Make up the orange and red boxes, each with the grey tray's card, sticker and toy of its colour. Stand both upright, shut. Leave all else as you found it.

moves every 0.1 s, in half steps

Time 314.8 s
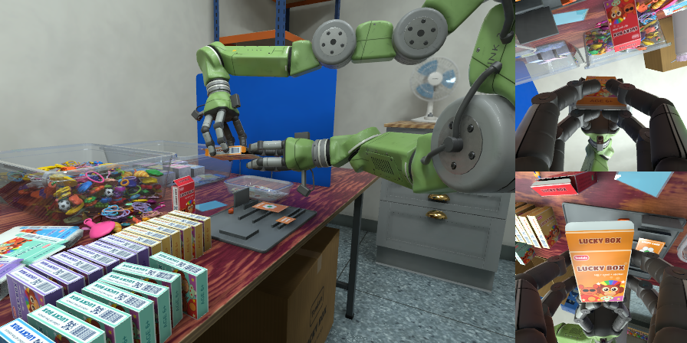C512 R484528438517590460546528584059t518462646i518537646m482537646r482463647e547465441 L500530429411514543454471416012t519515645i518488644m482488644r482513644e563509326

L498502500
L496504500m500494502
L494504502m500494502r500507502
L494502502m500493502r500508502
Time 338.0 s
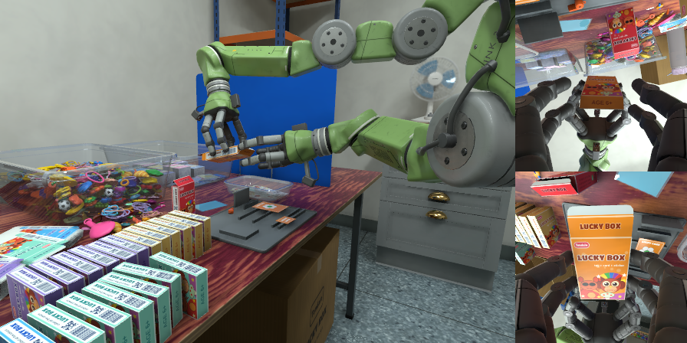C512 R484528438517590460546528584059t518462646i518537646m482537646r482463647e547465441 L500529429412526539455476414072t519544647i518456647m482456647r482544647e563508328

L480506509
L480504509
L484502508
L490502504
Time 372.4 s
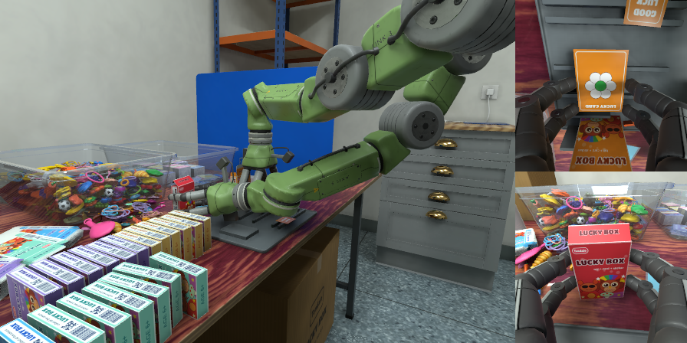C512 R460556428412519543544501590060t518462647i518538647m482538647r482462647e583509414 L504559443500600500447500415056t519535647i518463647m482464647r482536647e541490376

L506428498
L506412498500502500500
L502406500500508500500
L494404502498516500500
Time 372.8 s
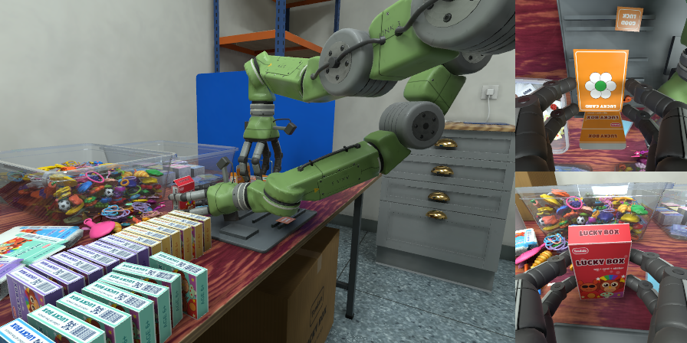C512 R460556428412519543544501590060t518462647i518538647m482538647r482462647e583509414 L505541443500600501444500417056t519535647i518463647m482464647r482536647e542484375

L480410505498528500500
L466418509500536500500
L450438513500542498500
L436456514500548500500
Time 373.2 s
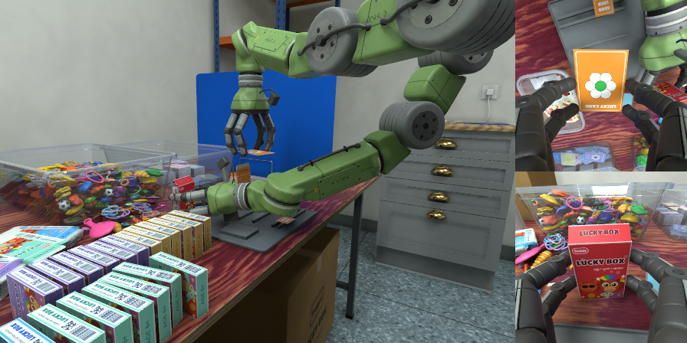C512 R460556428412519543544501590060t518462647i518538647m482538647r482462647e583509414 L496526445500600501423501436056t519535647i518463647m482464647r482536647e537476379

L426474514502552500500
L424486512506552500500
L422500508514550498500
L426510502522546497500
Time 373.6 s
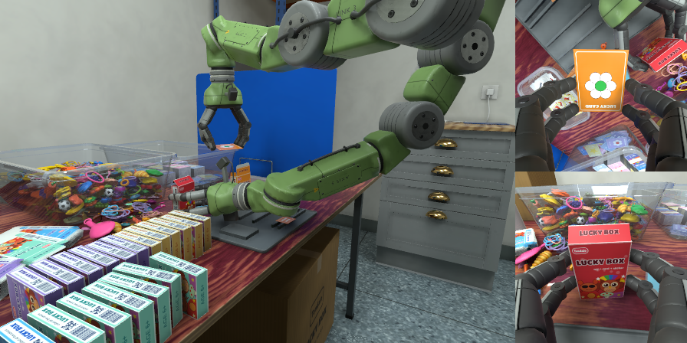C512 R460556428412519543544501590060t518462647i518538647m482538647r482462647e583509414 L479524448503600507405505469056t519535647i518463647m482464647r482536647e526473384

L430520498526542497500
L438528496528536497500
L456534495522526497500
L472536497514516498500
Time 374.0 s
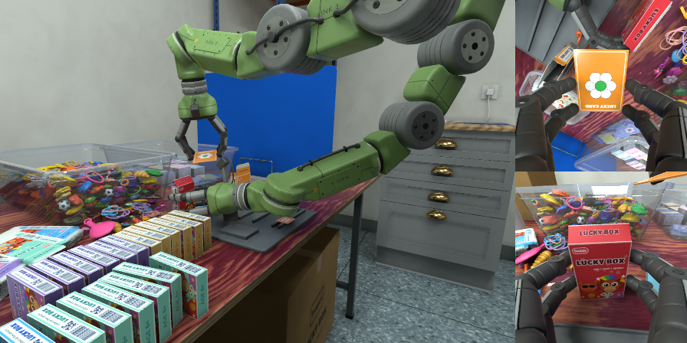C512 R460556428412519543544500590060t518462647i518538647m482538647r482462647e583509414 L468530448510597521401512493056t519535647i518463647m482464647r482536647e517475381

L488530500508508500500
L498522500
hold
L504502498
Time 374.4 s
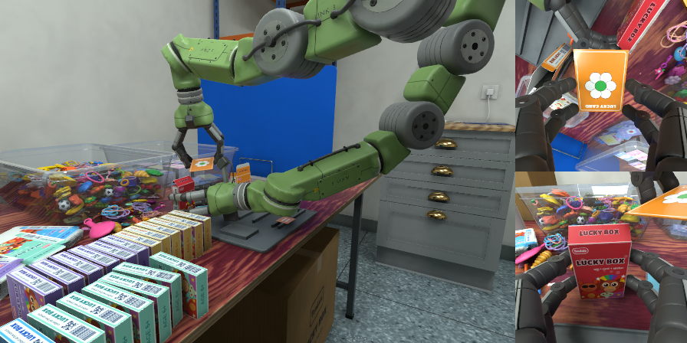C512 R460556428412519543544501590060t518462647i518538647m482538647r482462647e583509414 L466534448511597523401512496056t519535647i518463647m482464647r482536647e516477380

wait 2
L502498500
hold
L502500500
L502506498502502500500
L502508498
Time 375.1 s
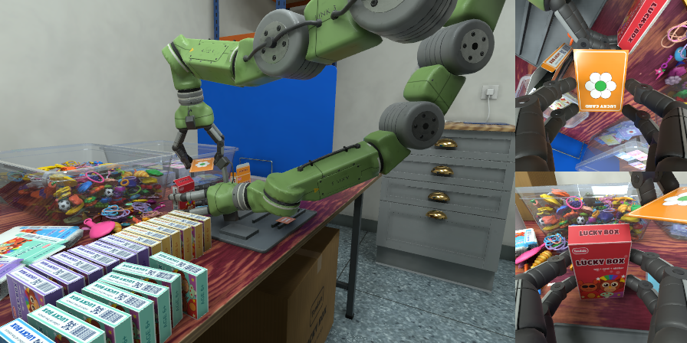C512 R460556428412519543544500590060t518462647i518538647m482538647r482462647e583509414 L467535448511597524401512496056t519535647i518463647m482464647r482536647e516477380

L502510498
L502508500
L500506500
L498504500
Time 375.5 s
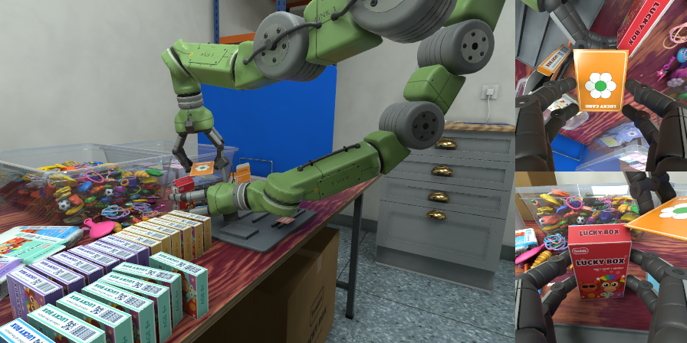C512 R460556428412519543544500590060t518462647i518538647m482538647r482462647e583509414 L466537448511596524401512497056t519535647i518463647m482464647r482536647e516478380

L498504500
L500504500
L500504500
L500502500
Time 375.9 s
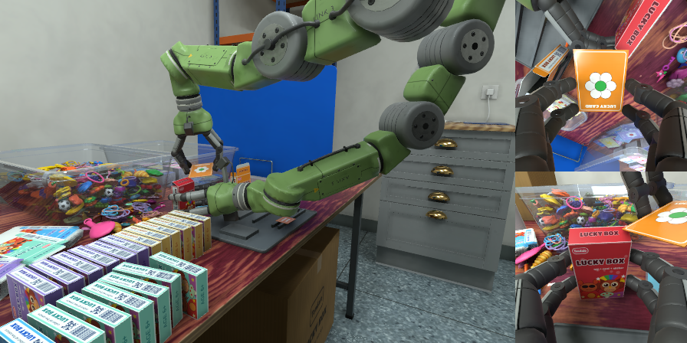C512 R460556428412519543544500590060t518462647i518538647m482538647r482462647e583509414 L466538448511596524401512497056t519535647i518463647m482464647r482536647e516478380

L500502502
L500502502
hold
L502500498
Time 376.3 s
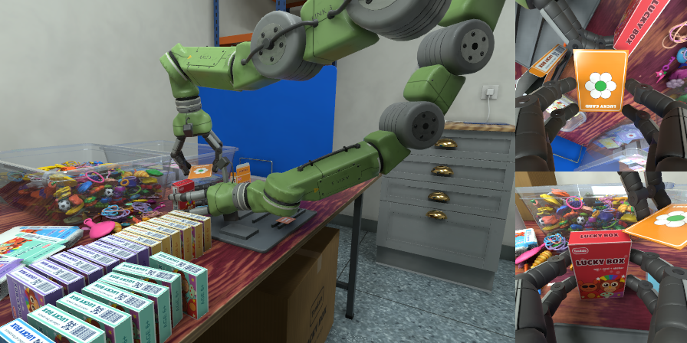C512 R460556428412519543544500590060t518462647i518538647m482538647r482462647e583509414 L465539449511596524401512497056t519535647i518463647m482464647r482536647e515477381

hold
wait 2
L502498500
hold
L502500500
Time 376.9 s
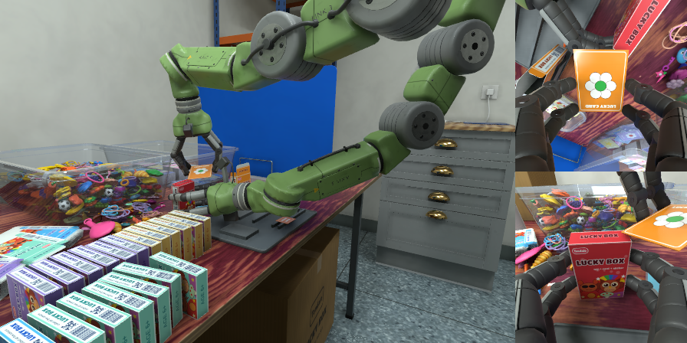C512 R460556428412519543544500590060t518462647i518538647m482538647r482462647e583509414 L465539448511596524401512497056t519535647i518463647m482464647r482536647e515478381

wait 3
Rt500504499i500494499m500494499r500506499
Rt500505499i500493499m500493499
Rr500506499
Rr500506499
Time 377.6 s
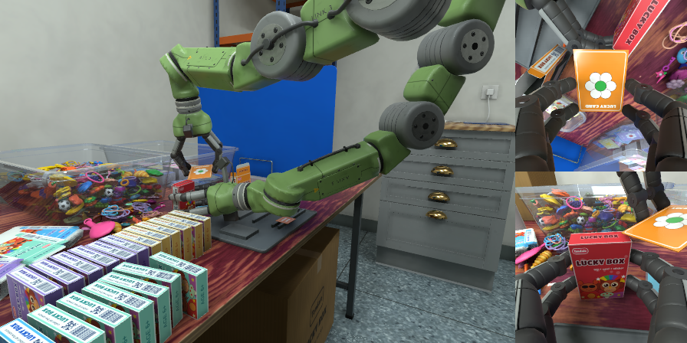C512 R460556428412519543544500590058t518463646i518537647m482537647r482463647e583509414 L465539448511596524401512497056t519535647i518463647m482464647r482536647e515478381

hold
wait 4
L502496500
L502494502
L504496506
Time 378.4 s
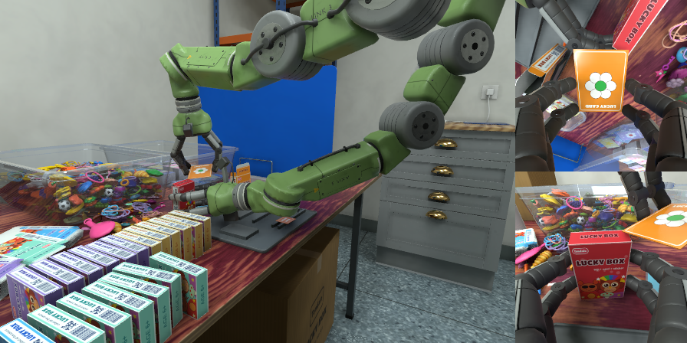C512 R460556428412519543544500590058t518463646i518537647m482537647r482463647e583509414 L465539449511596524401512497056t519535647i518463647m482464647r482536647e515477381

L508498510
L508498510
L506500508
L504500504
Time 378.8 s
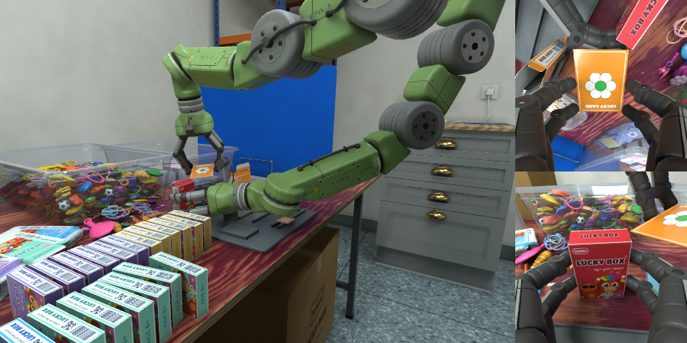C512 R460556428412519543544501590058t518463646i518537647m482537647r482463647e583509414 L466539451511596524401512497056t519535647i518463647m482464647r482536647e515477382

hold
hold
L502500498
L500502496
L498504492
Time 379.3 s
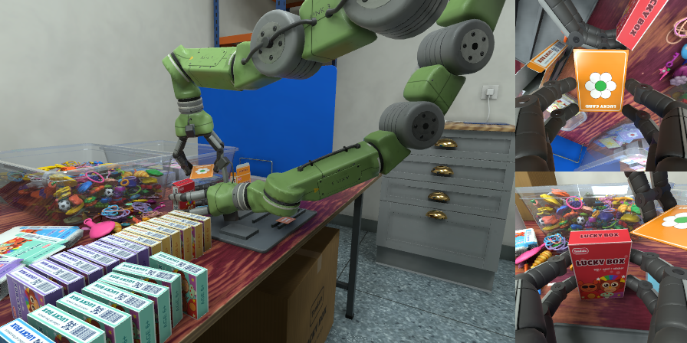C512 R460556428412519543544501590058t518463646i518537647m482537647r482463647e583509414 L466539451511596524401512497056t519535647i518463647m482464647r482536647e515477382

L498502490
L500500492
hold
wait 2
L500498500
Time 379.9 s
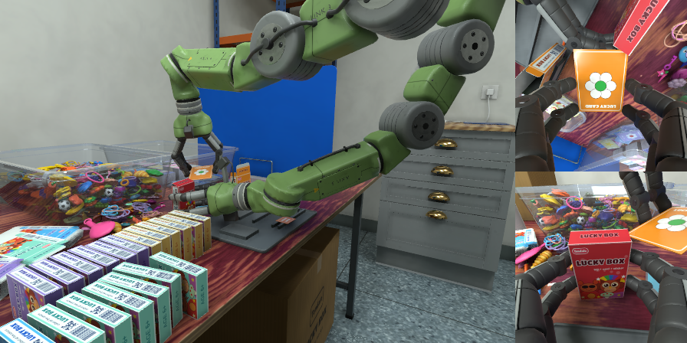C512 R460556428412519543544500590058t518463646i518537647m482537647r482463647e583509414 L465540449511596524401512497056t519535647i518463647m482464647r482536647e515477381

hold
L500498498
L500498498
R502498500 L500498500
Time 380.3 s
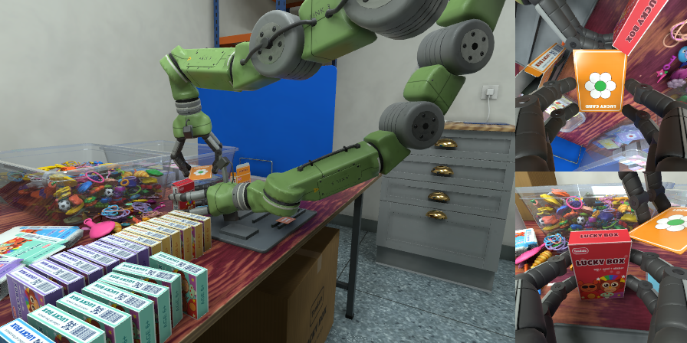C512 R460556428412519543544500590058t518463646i518537647m482537647r482463647e583509414 L465540449511596524401512497056t519535647i518463647m482464647r482536647e515477381

hold
hold
hold
Lt500498499i500505499m500504499r500496499
Lt500497499m500505499r500495499
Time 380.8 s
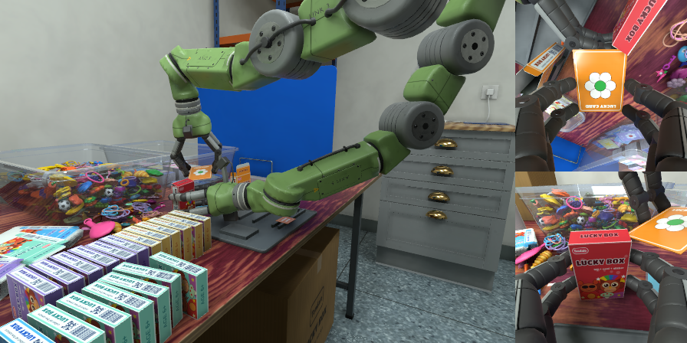C512 R460556428412519543544500590058t518463646i518537647m482537647r482463647e583509414 L465540450511596524401512497055t519535646i518463647m482464646r482535646e515477382

hold
hold
hold
Lt500497500i500506500m500505500r500495500
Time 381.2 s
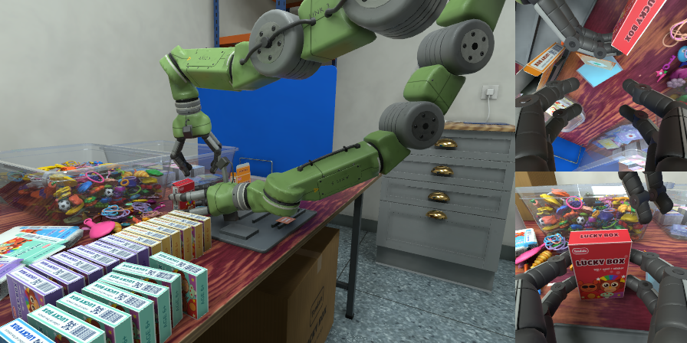C512 R460556428412519543544500590058t518463646i518537647m482537647r482463647e583509414 L465540450511596524401512497049t519532646i518467646m482468646r482532646e515477382

L500498500t500497500i500505500m500504500r500496500
Lt500501501i500499501m500499501r500502501
hold
hold
Li500499500
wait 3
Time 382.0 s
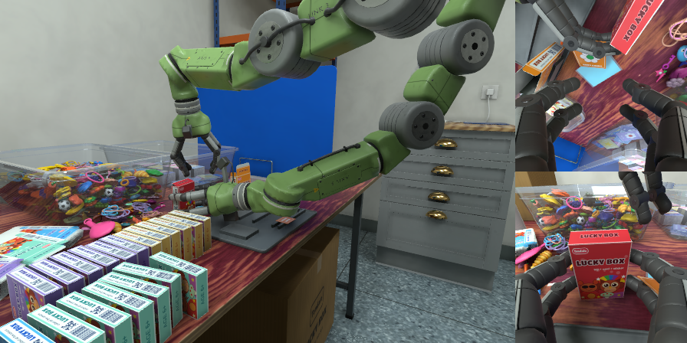C512 R460556428412519543544500590058t518463646i518537647m482537647r482463647e583509414 L465540450511596524401512497050t519533647i518467647m482468647r482533647e514477382

L502490498t500497500i500503500m500503500r500497500
L502482496500498502500t500491500i500509500m500509500r500491500
L500474492498490500500t500496499i500505499m500505499r500495499
L496474488494480500500t500485496i500522494m500522494r500478494
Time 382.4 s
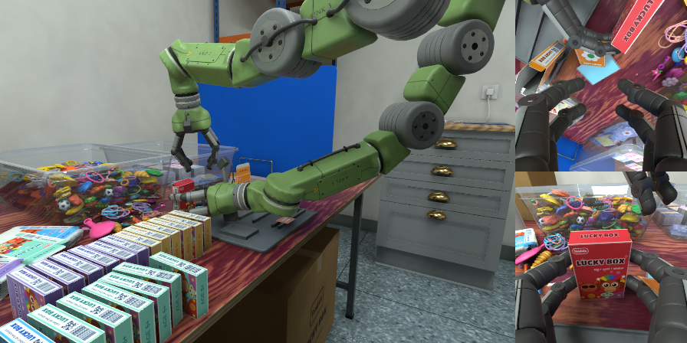C512 R460556428412519543544501590058t518463646i518537647m482537647r482463647e583509414 L464536449509597524401511492037t519527646i518474646m482474646r482526646e515476381

L491480480490464498500t500496500i500503500m500503500r500497500
L487490472486450498500t500497501i500502501m500502501r500498501
L485496466486442498500t500494499i500509498m500509498r500491498
L485498466484440498500t500480492i500528488m500528488r500472488
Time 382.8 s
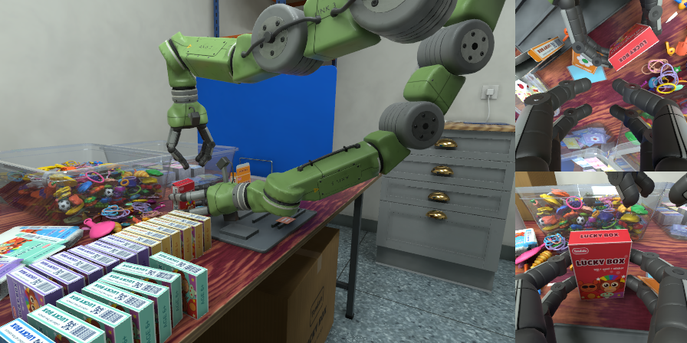C512 R460556428412519543544501590058t518463646i518537647m482537647r482463647e583509414 L461534442503599517411511455017t519518645i518484645m482485645r482516645e516475380

L483500466484438498500t500501501i500498501m500497501r500502501
L481502466484438498500t500508503m500488504
L483504464484438498500
L483506466484442498500
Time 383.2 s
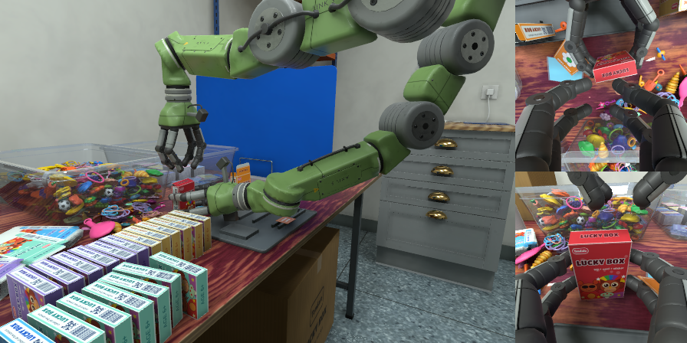C512 R460556428412519543544501590058t518463646i518537647m482537647r482463647e583509414 L456535435500600506440505420024t519521647i518480646m482480646r482520646e514473380

L487510472486452500500
L491514480490464500500
L496516490494480500500
L500514496498492500500
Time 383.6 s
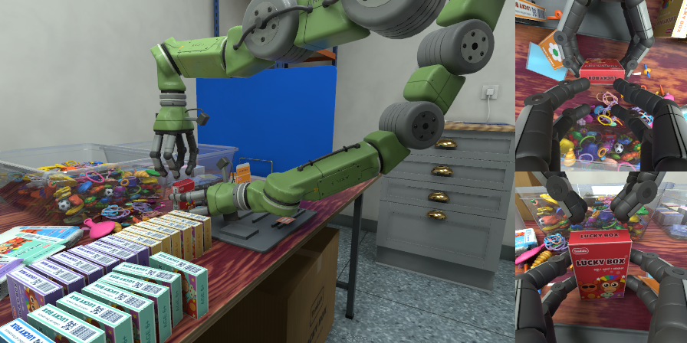C512 R460556428412519543544500590058t518463646i518537647m482537647r482463647e583509414 L454539431500600499459500409026t519521647i518479647m482479646r482521647e512470381

L502512498
L502510498
L500508500
L502506500
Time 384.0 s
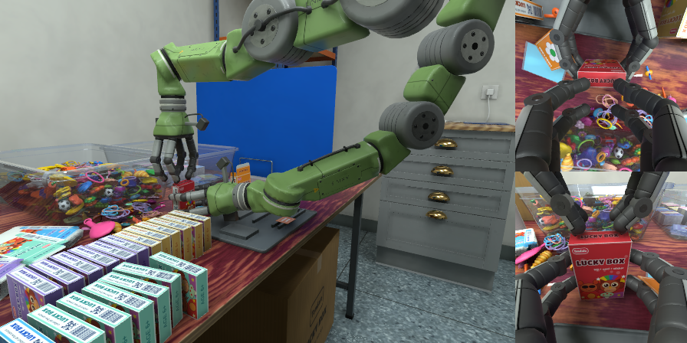C512 R460556428412519543544500590058t518463646i518537647m482537647r482463647e583509414 L454541431501600499460500408026t519521647i518479647m482479646r482521647e512471381

L502504500
L502504500
hold
hold
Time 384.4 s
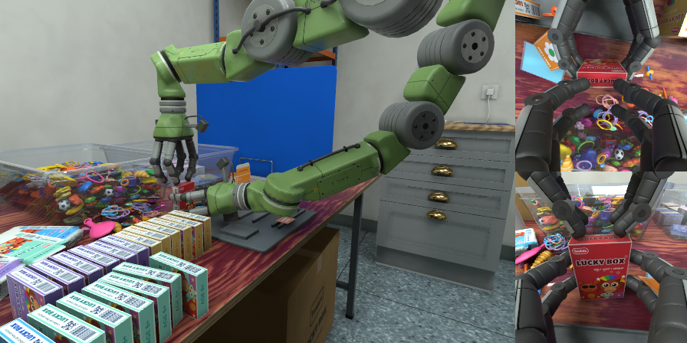C512 R460556428412519543544500590058t518463646i518537647m482537647r482463647e583509414 L454542431500600499460500409026t519521647i518479647m482479646r482521647e512471381

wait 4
L504498498
hold
hold
hold
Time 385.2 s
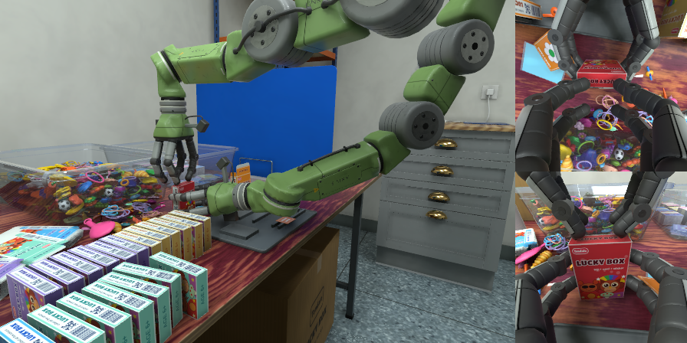C512 R460556428412519543544500590058t518463646i518537647m482537647r482463647e583509414 L454542431500600499460500409026t519521647i518479647m482479646r482521647e512472381

hold
L502496500
L502492500
L504486500
L504482498
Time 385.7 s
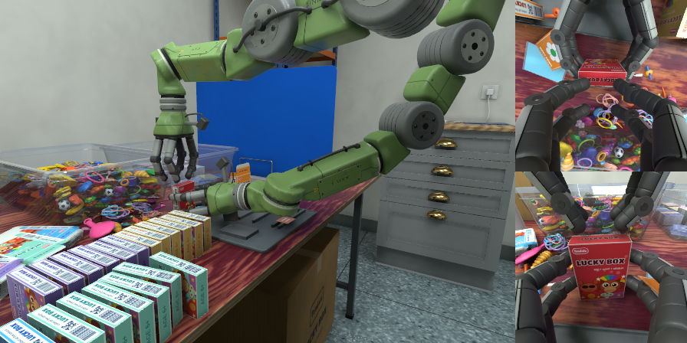C512 R460556428412519543544500590058t518463646i518537647m482537647r482463647e583509414 L454540431500600500460500408026t519521647i518479647m482479646r482521647e512471381

hold
L502494500
hold
hold
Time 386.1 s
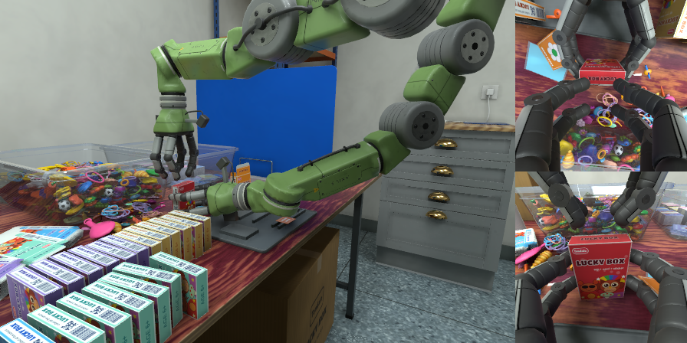C512 R460556428412519543544500590058t518463646i518537647m482537647r482463647e583509414 L454539431500600499460500409026t519521647i518479647m482479646r482521647e512471381

Rt500503500i500495500m500495500r500504500 L502488498
Rt500501500i500498500m500498500r500501500 L502480498
Rt500499500i500501500m500501500r500499500 L502476500
Rt500499500i500501500m500501500r500499500 L504476500
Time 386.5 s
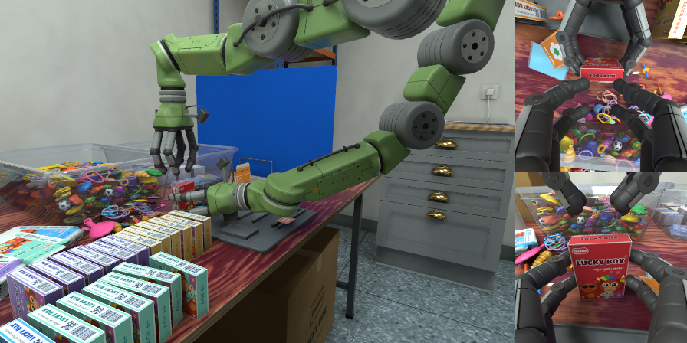C512 R460556428412519543544500590060t518462646i518538647m482538647r482462647e583509414 L454536431500600500460500408026t519521647i518479647m482479646r482521647e512470380

Rt500498500i500502500m500502500r500498500 L504480500
Rt500498500i500503500m500503500r500498500 L504488498
Rt500498500r500498500 L502492500
hold
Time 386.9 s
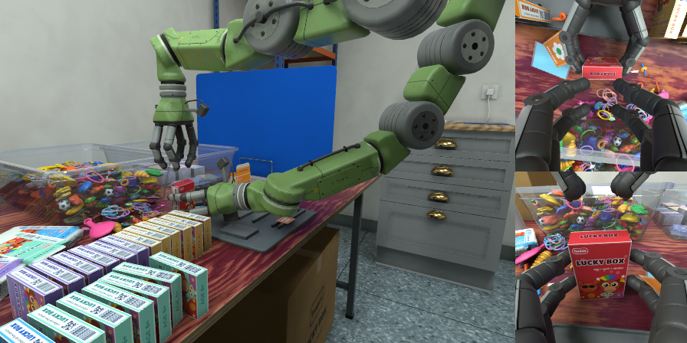C512 R460556428412519543544501590065t518460646i518541647m482541647r482460647e583509414 L454533431500600500460500409026t519521647i518479647m482479646r482521647e512468380

hold
Rr500499500
hold
hold
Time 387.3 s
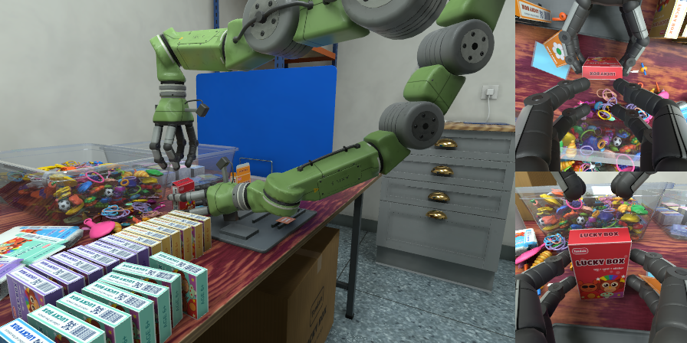C512 R460556428412519543544501590066t518459646i518541647m482541647r482459647e583509414 L454533431500600499460500409026t519521647i518479647m482479646r482521647e512468381

hold
hold
hold
hold
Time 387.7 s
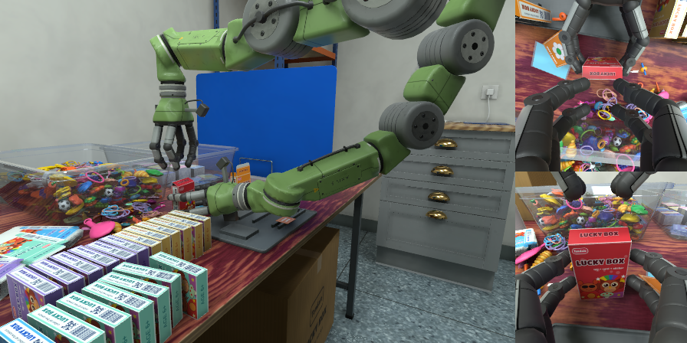C512 R460556428412519543544501590066t518459646i518541647m482541647r482459647e583509414 L454533431500600499460500409026t519521647i518479647m482479646r482521647e512468381

Lr500501500
L504498504500504500500t500506500i500494500m500494500r500506500
L506498508500512502500t500512500i500488500m500488500r500512500
L510496516502520504500t500516500i500483500m500484500r500516500
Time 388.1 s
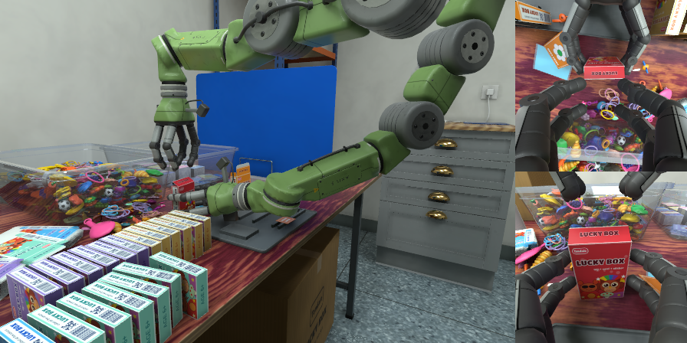C512 R460556428412519543544500590066t518459646i518541647m482541647r482459647e583509414 L455534432500600499454499411042t519529647i518472647m482472647r482528647e512468381

L513496524504528504500t500517500i500482500m500482500r500518500
L513494530504532504500t500518500i500481500m500481500r500519500
L513496530504534504500t500518500i500481500m500481500r500519500
L513496530504536504500t500518500i500481500m500481500r500519500
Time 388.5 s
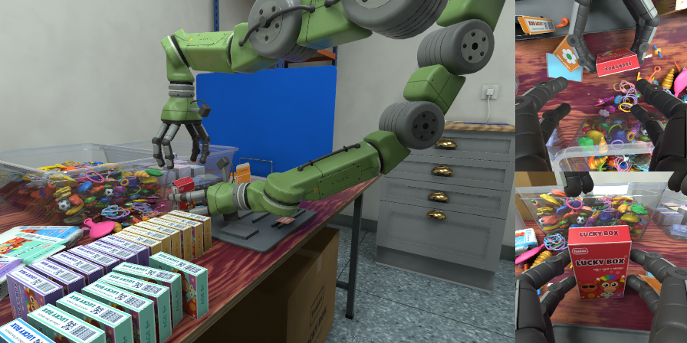C512 R460556428412519543544501590066t518459646i518541647m482541647r482459647e583509414 L457533439497600503435500424086t519552647i518449647m482449647r482551647e514469383

L515496530504536504500t500518500i500481500m500481500r500519500
L515498530504536504500
L515502528506536504500
L515506526506536504500
